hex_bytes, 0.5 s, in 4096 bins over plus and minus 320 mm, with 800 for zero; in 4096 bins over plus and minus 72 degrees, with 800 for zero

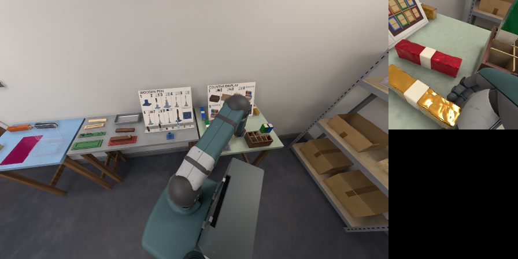R 316 828 635, -32 86 39, 95 29 15, 47, tips 15 16 124, 24 78 125, 7 78 125. Base. Head -64 50. Camera 855, 0 77 64, 100 0 0

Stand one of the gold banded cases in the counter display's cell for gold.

800800800800800800A5B7FF8378008007CD8008007D4800800800800800800
